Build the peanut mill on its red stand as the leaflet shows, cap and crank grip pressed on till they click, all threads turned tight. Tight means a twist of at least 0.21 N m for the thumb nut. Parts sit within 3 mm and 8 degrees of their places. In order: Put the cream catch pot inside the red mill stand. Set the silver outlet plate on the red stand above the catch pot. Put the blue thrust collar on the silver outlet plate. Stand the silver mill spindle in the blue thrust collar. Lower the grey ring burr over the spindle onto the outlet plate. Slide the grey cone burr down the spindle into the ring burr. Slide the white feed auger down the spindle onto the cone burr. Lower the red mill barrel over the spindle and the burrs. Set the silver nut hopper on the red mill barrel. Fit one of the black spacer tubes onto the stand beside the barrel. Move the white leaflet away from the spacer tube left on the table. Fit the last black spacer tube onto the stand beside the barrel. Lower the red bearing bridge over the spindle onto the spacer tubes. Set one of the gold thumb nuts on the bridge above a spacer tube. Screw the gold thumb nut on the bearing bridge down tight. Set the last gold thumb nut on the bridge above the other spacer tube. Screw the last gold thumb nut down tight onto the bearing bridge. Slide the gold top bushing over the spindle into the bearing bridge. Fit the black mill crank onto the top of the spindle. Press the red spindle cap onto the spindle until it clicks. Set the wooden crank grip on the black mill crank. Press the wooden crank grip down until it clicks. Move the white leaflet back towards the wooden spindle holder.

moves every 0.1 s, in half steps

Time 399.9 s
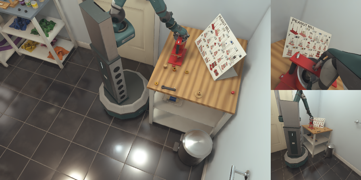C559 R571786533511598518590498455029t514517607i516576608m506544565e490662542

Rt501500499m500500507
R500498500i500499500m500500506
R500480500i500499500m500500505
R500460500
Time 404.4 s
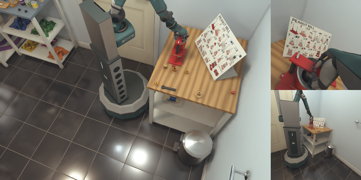C559 R571785532509598518590500455019t516523607i517570608m506545563e490662542

R499488502
R499498502
R500506500
R500508500
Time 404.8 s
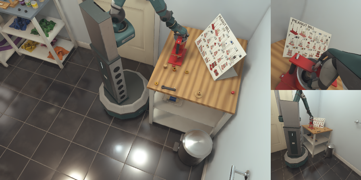C559 R571784532509598518590500455019t516523607i517570608m506545562e489661542

hold
hold
R500506500506508499500
R498506499510514497500
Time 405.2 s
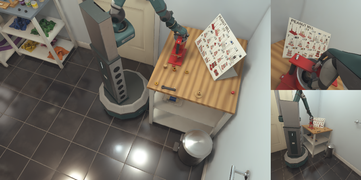C559 R571785533510598519589500454019t516523606i517570608m506545562e489662542

R500506497511516498500
R500506497511514498500
R498506496507510497500
hold
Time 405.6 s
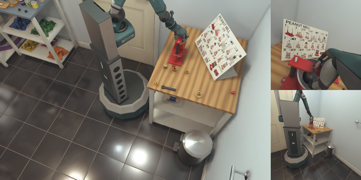C559 R571785533515596525584501446019t514523606i517570608m506545562e489662542

hold
R498510499502502501500
R500514500
R500516500
hold
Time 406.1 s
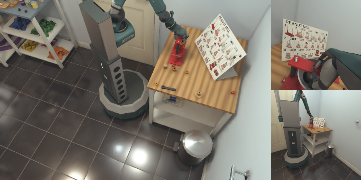C559 R571785533515596525584501446020t514523606i517570608m506545562e490662542

Rt504509498
R500508497
Rt503507499i501491497
Rt501502500i501497499
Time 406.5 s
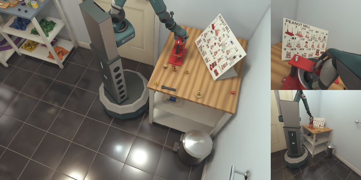C559 R571786533514596525584502446019t515523606i517569608m506545562e491662542

Rt500499500i500501500
Rt500496500i500503500
Rt498494501i499504500
Rt498494501i499506500m500499505
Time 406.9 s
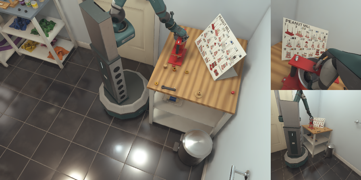C559 R571787533514596525584502446024t514520606i517573608m506545562e491662542

Rt501497500m500498507
Ri500502499m500499508
R500496500t503501499m500500506
R500478500m500500505
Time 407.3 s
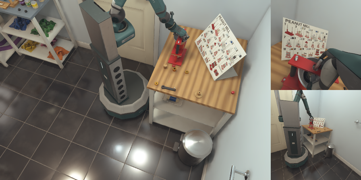C559 R571786533514596525584502446028t515517607i516577607m506543571e491662542

R500460500t501500500m500500503
R500448500m500500502
R500452500
R500470500
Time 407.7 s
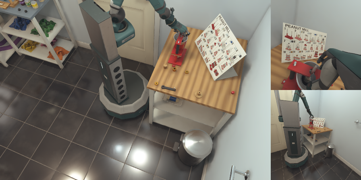C559 R571777533515596525584501446028t516517606i516576607m506543574e483659543

hold
hold
hold
hold
Ri500500501
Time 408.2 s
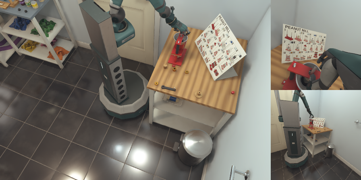C559 R571776533514596525584502446028t516517606i516576607m506543574e481659544

Rt501498504i500503506m500500504
Rt503491512i501512514m499505522
Rt500482517i503522516m499528544
Rt498476512i506522510m500552544
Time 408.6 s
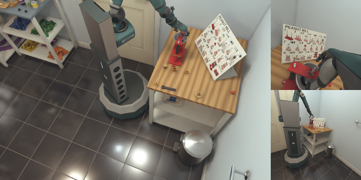C559 R571776533514596525584502446057t518504622i518595624m505556609e482659544

Rt498481505i505512504m501552527
Rt499489500i505503501m502538508
Rt499495499i503503499m501518500
hold
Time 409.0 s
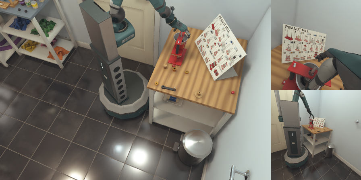C559 R571776533514596525584502446096t516489623i524603625m506605625e482659544

hold
Rm500501500
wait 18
R509492480499502502500
R517486458497506500500
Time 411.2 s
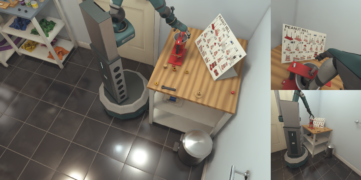C559 R571776532514596525584502445096t515488623i524602626m506606625e482659543

R526478432497510500500
R532476417496512502500t500510501i500497500m500494500
R535482405496512502500t500516501i500491500m500488500
R537496399494512501500t500515501m500488500
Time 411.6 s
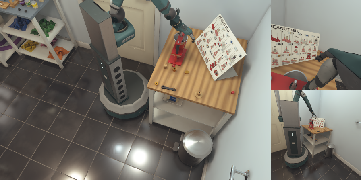C559 R578771516515597521579501439087t515497624i523597627m506600625e484660540

R536516398494512501500t500512500i500495498m500488500
R535534402496510502500t500513500i500493499m500488500
R532552410496508502500t500512500i500490500m500488500
R529566418494506501500t500505500i500488500m500488500
